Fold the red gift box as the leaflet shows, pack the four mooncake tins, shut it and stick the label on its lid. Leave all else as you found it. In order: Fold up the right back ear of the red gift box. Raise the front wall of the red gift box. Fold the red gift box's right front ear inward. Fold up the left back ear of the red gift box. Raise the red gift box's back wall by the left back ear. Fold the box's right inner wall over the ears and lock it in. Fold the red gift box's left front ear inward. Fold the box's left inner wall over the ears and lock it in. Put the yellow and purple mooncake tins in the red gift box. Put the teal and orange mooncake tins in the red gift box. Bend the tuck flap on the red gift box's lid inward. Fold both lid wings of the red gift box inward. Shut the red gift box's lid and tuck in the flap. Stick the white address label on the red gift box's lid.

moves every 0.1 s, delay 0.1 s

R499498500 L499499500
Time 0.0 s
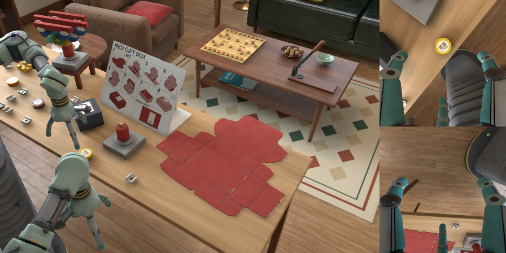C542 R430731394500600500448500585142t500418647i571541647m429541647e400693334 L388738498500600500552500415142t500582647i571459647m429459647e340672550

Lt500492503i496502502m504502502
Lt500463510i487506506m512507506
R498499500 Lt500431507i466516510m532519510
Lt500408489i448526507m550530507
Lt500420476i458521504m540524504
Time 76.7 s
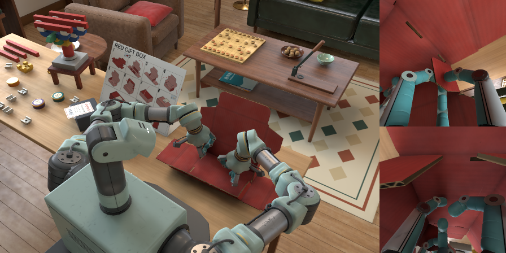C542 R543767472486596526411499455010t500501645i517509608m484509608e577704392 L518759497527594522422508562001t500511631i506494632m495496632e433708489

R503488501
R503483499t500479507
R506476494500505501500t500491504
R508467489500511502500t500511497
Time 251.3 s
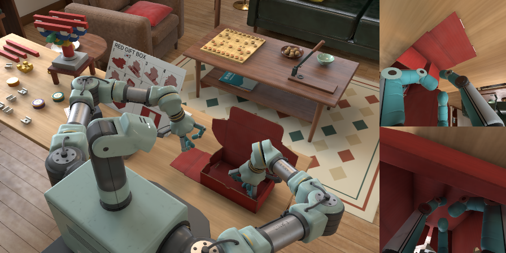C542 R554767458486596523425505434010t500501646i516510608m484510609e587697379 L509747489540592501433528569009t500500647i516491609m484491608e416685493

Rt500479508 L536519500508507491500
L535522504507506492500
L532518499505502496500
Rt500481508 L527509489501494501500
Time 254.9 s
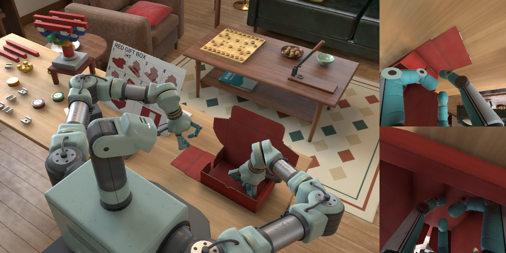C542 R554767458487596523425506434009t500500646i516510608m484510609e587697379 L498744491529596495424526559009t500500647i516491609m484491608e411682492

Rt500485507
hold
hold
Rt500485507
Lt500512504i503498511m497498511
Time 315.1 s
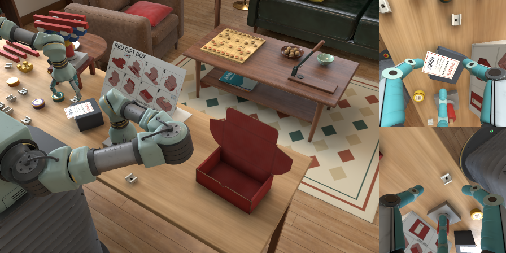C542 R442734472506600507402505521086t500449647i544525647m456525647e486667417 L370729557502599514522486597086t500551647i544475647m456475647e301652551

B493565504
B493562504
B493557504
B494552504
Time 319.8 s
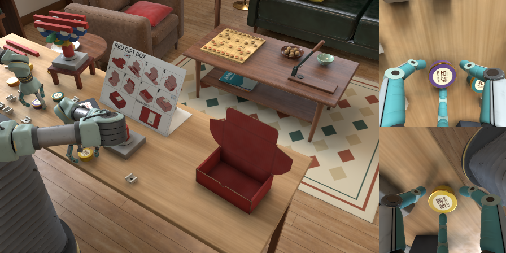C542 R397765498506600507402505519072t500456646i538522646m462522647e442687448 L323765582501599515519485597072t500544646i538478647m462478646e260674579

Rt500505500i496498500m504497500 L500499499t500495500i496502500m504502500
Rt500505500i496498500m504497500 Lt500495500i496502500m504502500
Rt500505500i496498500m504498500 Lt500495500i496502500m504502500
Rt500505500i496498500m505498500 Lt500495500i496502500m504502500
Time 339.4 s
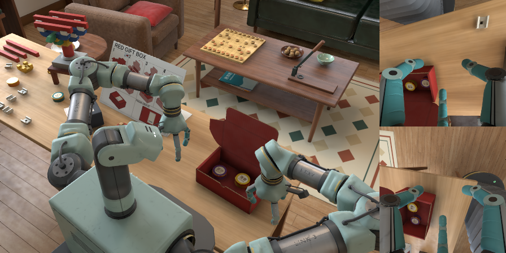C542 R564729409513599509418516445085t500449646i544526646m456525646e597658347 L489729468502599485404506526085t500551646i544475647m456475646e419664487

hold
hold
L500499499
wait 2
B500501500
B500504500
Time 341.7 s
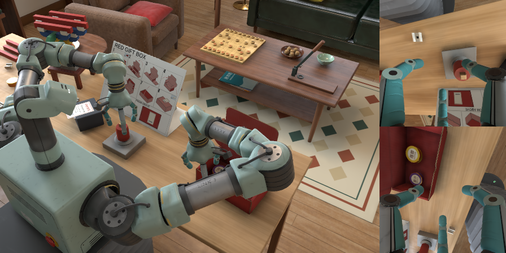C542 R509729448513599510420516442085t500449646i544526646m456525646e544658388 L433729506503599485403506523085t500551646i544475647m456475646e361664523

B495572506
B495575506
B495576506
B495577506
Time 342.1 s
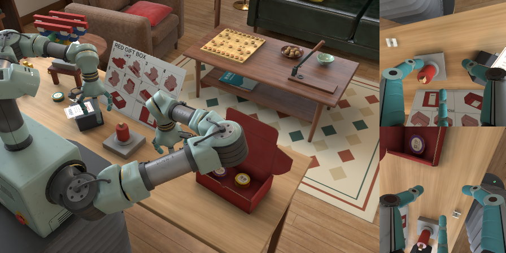C542 R482729467512599510421516441085t500449646i544526646m456525646e518658407 L405729522503599485402506521085t500551646i544475647m456475646e334664538

B495578506
B495580506
B495580506
B495580506
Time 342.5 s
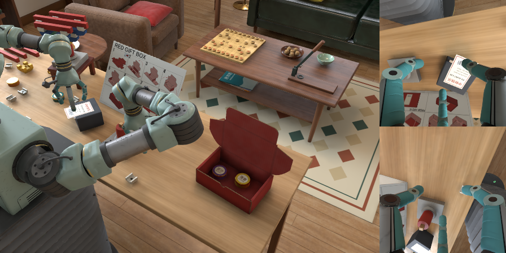C542 R454729486512599510422516440085t500449646i544526646m456525646e491658427 L376729540503599485402506519085t500551646i544475647m456475646e304664555

B495580506
B495580506
B494579506
B495577506
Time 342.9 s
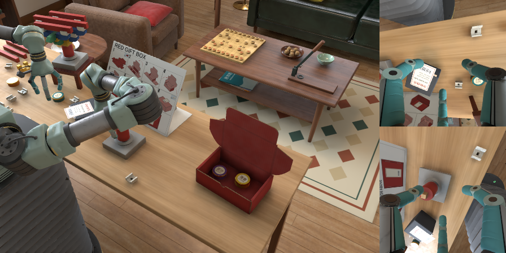C542 R425729504512599510423516438085t500449646i544526646m456525646e463658446 L346729557503599485402506518085t500551646i544475647m456475646e274664571

B495576506
B495574506
B495573506
B496571505
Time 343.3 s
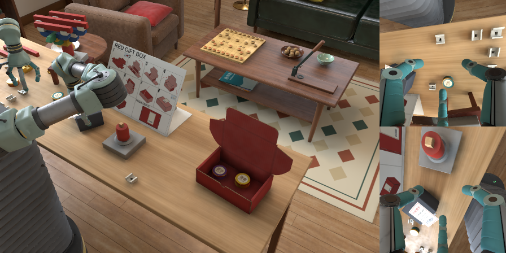C542 R397729521512599510424516437085t500449646i544526646m456525646e436658463 L317729573504599485401506516085t500551646i544475647m456475646e245664585

B496568505
B496565505
B496562505
B496559504
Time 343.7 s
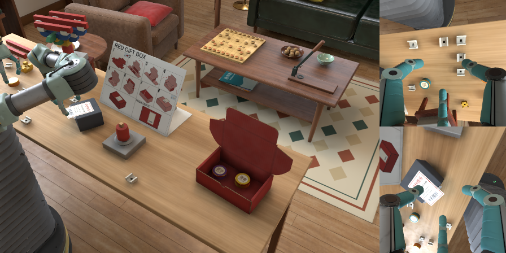C542 R372729536512599511425516436085t500449646i544526646m456525646e412658479 L292729587504599485401506515085t500551646i544475647m456475646e220664598

B496555504
B496551504
B497547504
B497543503
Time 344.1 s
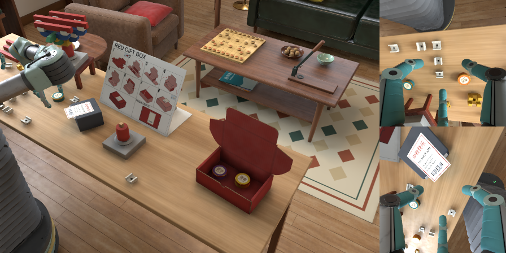C542 R353729547512599511426516435085t500449646i544526646m456525646e393658490 L271729597504599485401506514085t500551646i544475647m456475646e199664607

B498539503
B498535503
B498530502
B498525502
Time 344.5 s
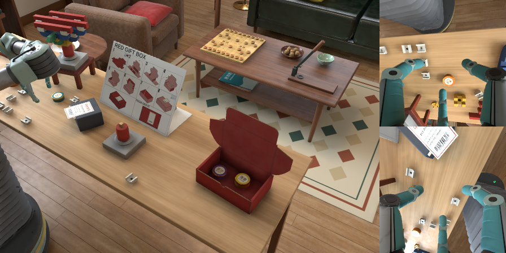C542 R339729555512599511426516435085t500449646i544526646m456525646e380658498 L258729604504599485401506513085t500551646i544475647m456475646e185664613

B499520501
B499515501
B499510501
B500506501
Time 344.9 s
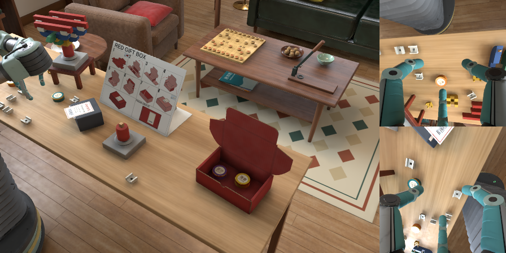C542 R333729558512599511426516434085t500449646i544526646m456525646e374658502 L251729607504599485401506512085t500551646i544475647m456475646e179664616

hold
hold
hold
hold
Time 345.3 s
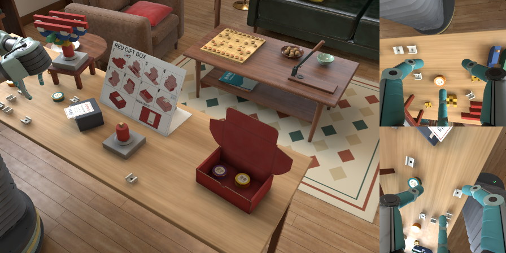C542 R333729559512599511426516434085t500449646i544526646m456525646e374658502 L251729607504599486401506512085t500551646i544475647m456475646e178664617

hold
hold
R500501502t500501500i499499500m501500500 L501501501t500499500i499501500m501501500
R502510514500501500500t500503500i496498500m504498500 L512510509t500497500i496502500m504502500
R504521528t500508499i490494499m509494499 L524520518500501500500t500492499i491505499m509505499
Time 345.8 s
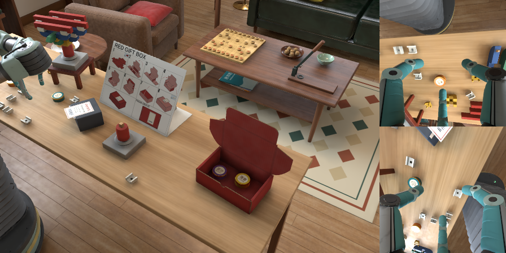C542 R333730560512599511426516434084t500450646i543525646m457525646e374658503 L252730608504599486401506512083t500550646i543475647m457475646e179664617

R505530538500502500500t500503500i496498500m503498500 L534528526t500497500i497502500m504502500
R506534543500502500500t500499500i502501500m498501500 L537532529500502500500t500501500i502499500m498499500
R506533543t500496501 L537532529t500504501
R506532542501502500500 L536531528501502499500
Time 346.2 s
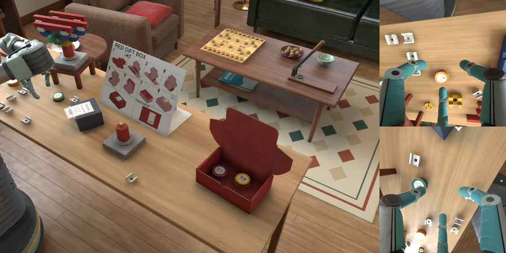C542 R335741574512599510425515436079t500452646i541524646m459524646e371665514 L264741617503599485401506514079t500548646i541476646m459476646e193670620

R508528538 L536530527
R510526534 L534529526501501499500
R512524532 L524521518
R512522529
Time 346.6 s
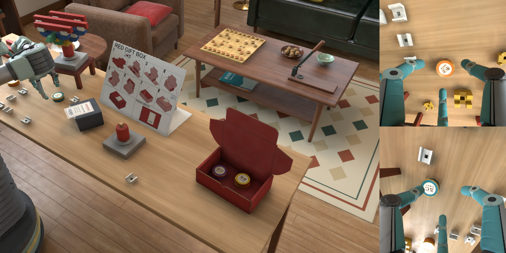C542 R339751586512599510424515437082t500451647i542524646m458524646e367673523 L276751626504599485401506516082t500549647i542476646m458475646e206677620

R508514520
R504506510
hold
hold
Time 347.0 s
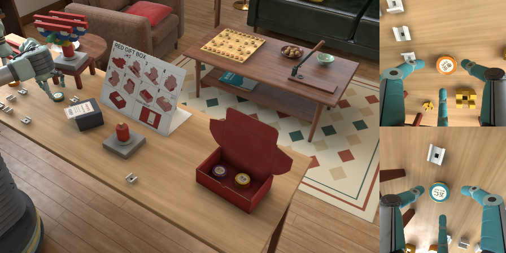C542 R341755592512599510424516437082t500451647i542524646m458524646e366676526 L277752627504599485401507516082t500549647i542476646m458475646e207678620

hold
hold
hold
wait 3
R502504504t500501500i499500500m501500500 L499511500t500499500i499500500m501501500
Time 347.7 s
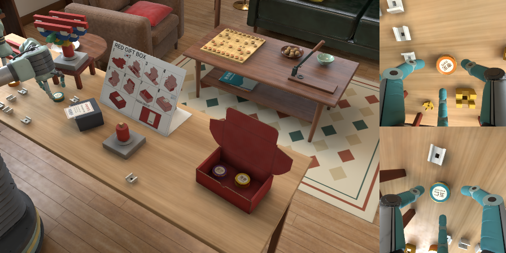C542 R341755592512599511424516437082t500451647i542524646m458524646e366676526 L277752627504599485401507516082t500549647i542476646m458475646e207678620

R504510509t500503500i498499500m502499500 L498522501t500497500i498501500m503502500
R504517509t500504500i495497500m505497500 L497529501t500496500i495503500m505503500
R502520505t500502500i498499500m502499500 L498526500t500498500i498501500m502501500
R500521500t500505499i493496499m507496499 L499522499t500495499i493504499m507504499
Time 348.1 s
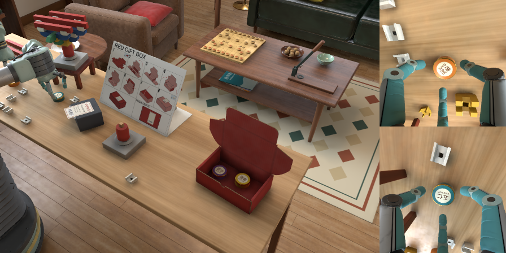C542 R343760595512599510424516437075t500454647i539523646m461523646e364679528 L276760628504599485401507515075t500546647i539477646m461478646e207683620

R499519499t500500499i501500500m499500500 L500519498t500500499i501500500m499499500
R499513498t500499500 L500512499t500501500
L500506499m497498501
hold
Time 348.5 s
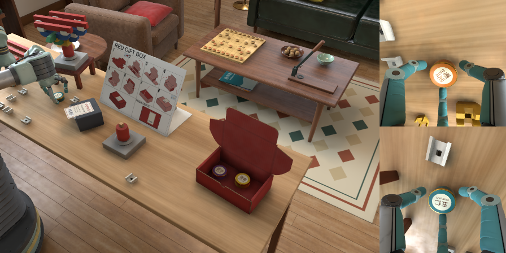C542 R342766595512599511424516437075t500454646i539523646m461522646e364683528 L276765627504599485401507516075t500546646i539477646m461477646e208686620

Rt500504500i496498500m504498500 Lt500496500i496502500m504502500
Rt500505500 Lt500495500
Rt500505500 Lt500495500m504503500
Rt500505500i496498500m504498500 Lt500495500i496502500m504503500
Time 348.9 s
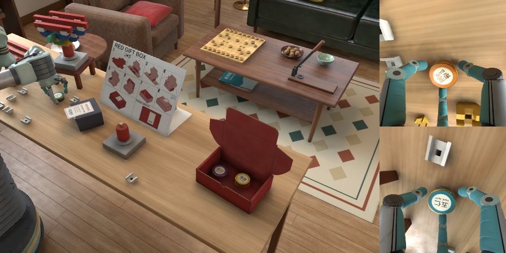C542 R342766595512599511424516437068t500458647i536521646m464521646e364683528 L276766627504599485401507516067t500542647i536479646m464479646e208686620

Rt500505500i496498500m504498500 Lt500495500i496502500m504503500
Rt500505500i496498500m504498500 Lt500495500i496502500m504502500
Rt500505500i496498500m504498500 Lt500495500i496502500m504502500
Rt500505500i496498500m504498500 Lt500495500i496503500m504502500
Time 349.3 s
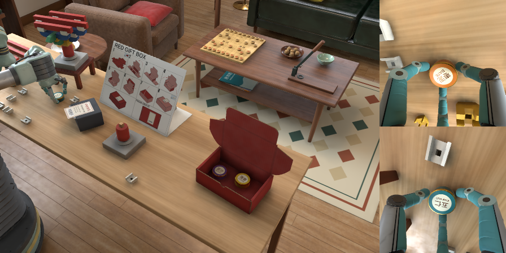C542 R342766595512599511424516437058t500463647i532519646m468519646e364683528 L276766627504599485401507516057t500536647i532481647m468482646e208686620

Rt500505500i496498500m504498500 Lt500495500i496503500m504502500
Rt500499500i496498500m499500500 Lt500498499i497502499m503502499
Rt500504499i496498499m504497499 Lt500493498i491505497m509506497
Rt500509497i490494497m511493497 Lt500488496i484509494m516509494
Rt500515496i485491495m518490494 Lt500486496i483510494m517510494
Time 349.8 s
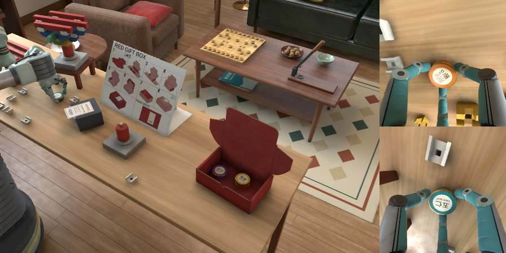C542 R342766595512599511424516437055t500465647i530518646m468518647e364683528 L276766627504599485401507516053t500535647i530482646m470483646e208686620

Ri485490494
Ri485491494m517490494
Rt500513496
hold
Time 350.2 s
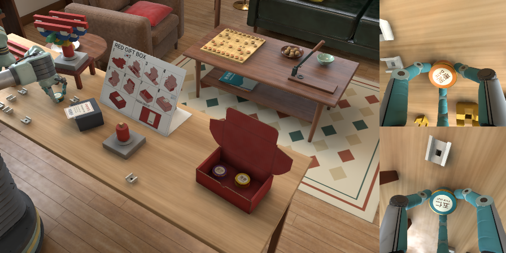C542 R342766595512599511424516437052t500467646i529517646m470518646e364683528 L276766627504599485401507516052t500534646i530483646m470483646e208686620

hold
R499485497 L499484499
R497472492 L498469497
R493462482 L495457489
R488461471 L491454478
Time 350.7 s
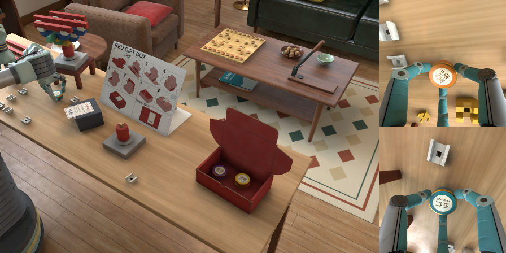C542 R342759593512599511424516437052t500467646i529517646m470518646e365678526 L276758627504599486401507516052t500534646i530483646m470483646e206681620

R486463465e509474483 L488455471
R485463464e508473482 L488454469
R486464465 L487455469
R487464467 L487455469e487472496
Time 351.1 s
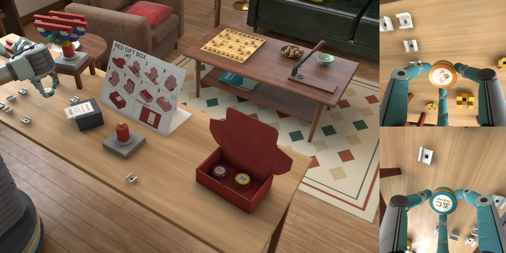C542 R337746581512599511424517437052t500467646i529517646m470518646e369669519 L272743617505599486401507516052t500534646i530483646m470483646e200672620

R487463469 L487455469
R488462470 L488457470
R488462470 L491470479
R488465471 L495484488
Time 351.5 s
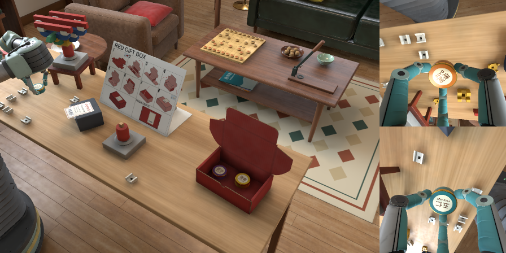C542 R332734571512599511424516437052t500467646i529517646m470518646e371661512 L268729607505599486401507516052t500534646i530483646m470483646e195663618

R491475480
hold
R499495497
hold
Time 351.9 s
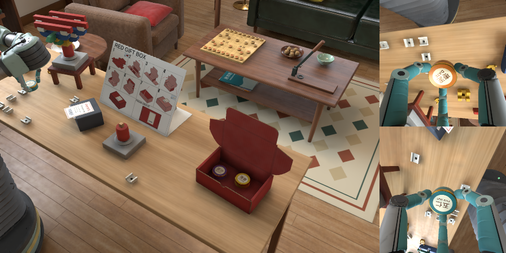C542 R330728566512599511424516437052t500467646i529517646m470518646e371657509 L267728607504599486401507516052t500534646i530483646m470483646e195663618

Ri484492495m516489494 L500499499500501500500
hold
hold
R499499499
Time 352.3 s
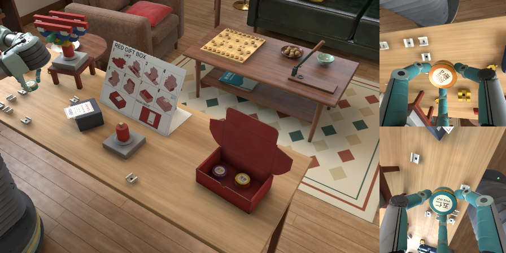C542 R330728566512599511424516437052t500467646i529518646m469518646e371657509 L267728607504599485402507516052t500534646i530483646m470483646e195663618

B500498500
B500493499
B501488499
R502499498500500500500 L501498498 B501483499
B501478499
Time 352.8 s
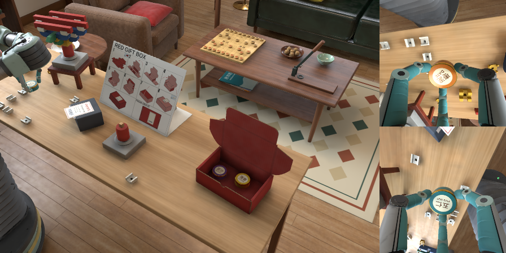C542 R333728564512599511424516437052t500467646i529518646m469518646e375657507 L270728605504599485402507517052t500534646i530483646m470483646e199663617

R501499498 B501473498
B502468497
B502464497
B503459497
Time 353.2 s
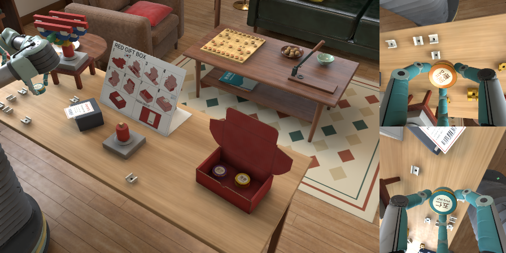C542 R343728558512599510423516438052t500467646i529518646m469518646e386657500 L281728600504599485402507517052t500534646i530483646m470483646e211663611

Lt500487496i485508495 B503455496
B503451496
B502447496
B503443496
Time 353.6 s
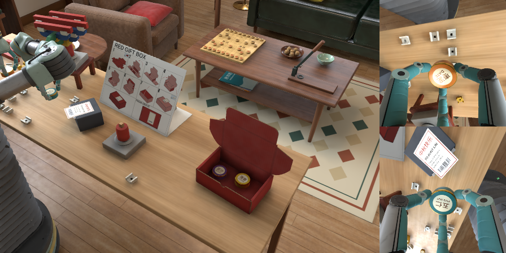C542 R361728549512599510423516438052t500467646i529518646m469518646e403657490 L299728591504599485402507518052t500534646i530483646m470483646e229663602

B503440495
B504437494
Ri485491495m517490494 B503434494
B504431495
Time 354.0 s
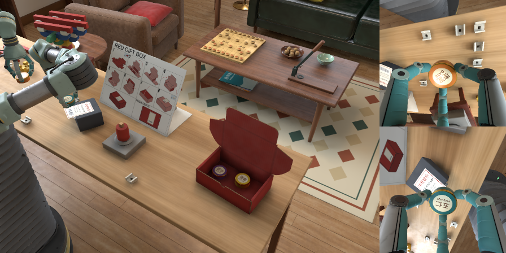C542 R384728535513599510422516440052t500467646i529518646m469518646e426657475 L322728578504599485402507520052t500534646i530483646m470483646e254663590

B504428495
B504426494
B504424493
B504423494
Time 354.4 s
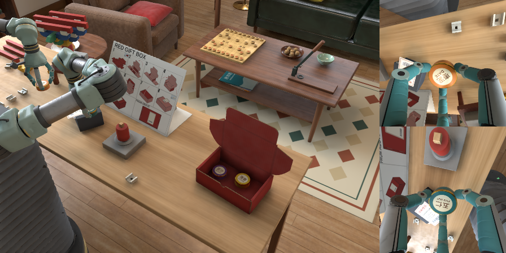C542 R411728519513599510421516441052t500467646i529517646m470518646e452657458 L350728563504599485402507521052t500534646i530483646m470483646e282663576

B504422494
B504421494
B504420493
B504420493
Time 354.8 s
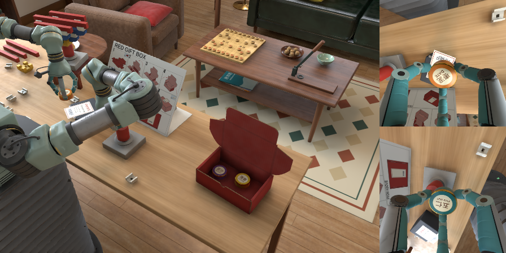C542 R439728500513599510420516442052t500467646i529517646m470518646e480657439 L379728545503599485403507523052t500534646i530483646m470483646e312663560

R500499499 B504420493
B504421494
B504421494
B504422494
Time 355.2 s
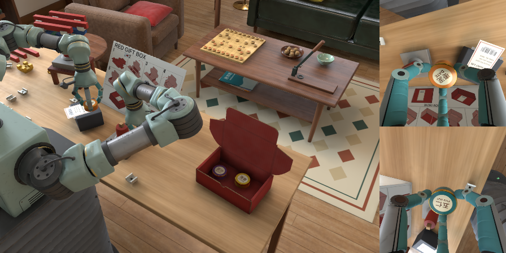C542 R469728481513599509419516444052t500467646i529517646m470518646e507657419 L410728527503599485403507525052t500534646i530483646m470483646e342663543

B504424494
B504426494
B504428494
B504429494
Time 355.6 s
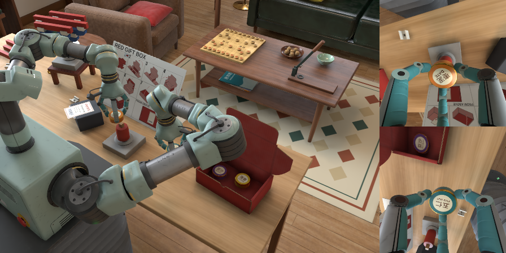C542 R496728463513599509418516445052t500467646i529517646m470518646e533657400 L438728510503599485404507526052t500534646i530483646m470483646e370663527

B504432495
B504435495
B503439495
B503442495
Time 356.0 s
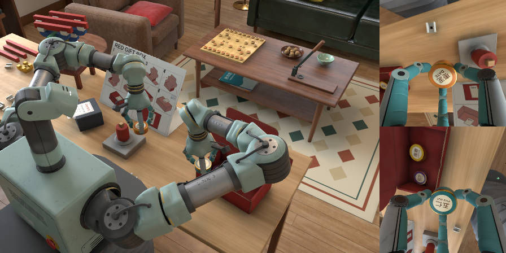C542 R520728446513599509417516446052t500467646i529517646m470518646e556657383 L462728494502599485404506528052t500534646i530483646m470483646e394663512

B503445496
B503449496
B502453496
B502458496
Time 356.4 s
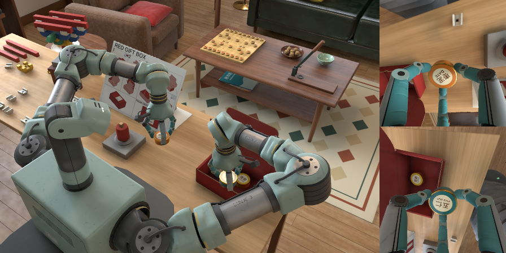C542 R539728432513599509416516447052t500467646i529517646m470518646e573657369 L482728481502599485405506529052t500534646i530483646m470483646e413663501

B502462497
B502466498
B502471498
B502476498
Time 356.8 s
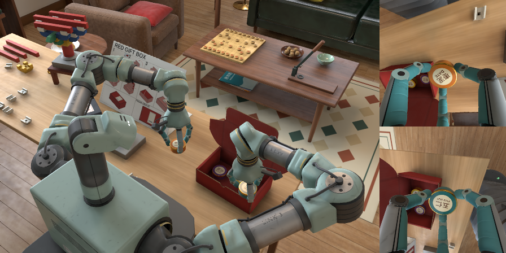C542 R552728422513599509416516448052t500467646i529517646m470518646e585657360 L495728471502599485405506530052t500534646i530483646m470483646e426663492

B501481498
B501486499
B500491499
hold
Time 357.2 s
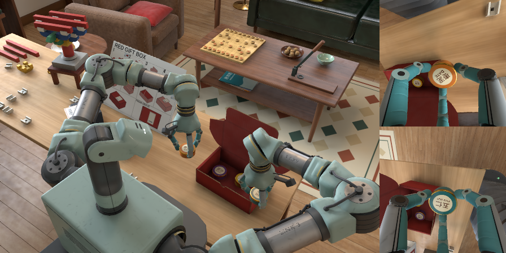C542 R558728418513599509416516449052t500467646i529517646m470518646e590657356 L502728467502599485405506530052t500534646i530483646m470483646e431663489

hold
hold
hold
hold
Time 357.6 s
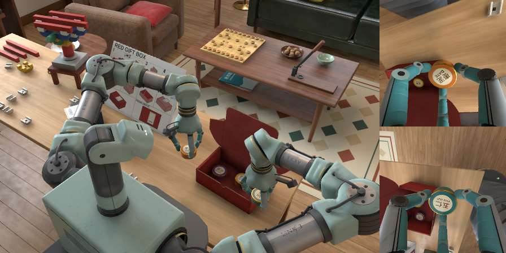C542 R558728417513599509416516449052t500467646i529517646m470518646e590657356 L502728467502599485405507530052t500534646i530483646m470483646e431663489

hold
R498500503500508500500
R497502508500516500500
R496503512500522500500
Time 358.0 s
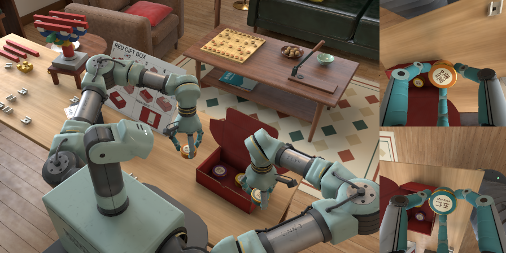C542 R558728418514599508414516452052t500467646i529517646m470518646e590657358 L502728467502599485405507530052t500534646i530483646m470483646e432663489

R496504513500523500500 Li486509495
R496503513500523500500
R496504512500523500500
R496503512500523500500
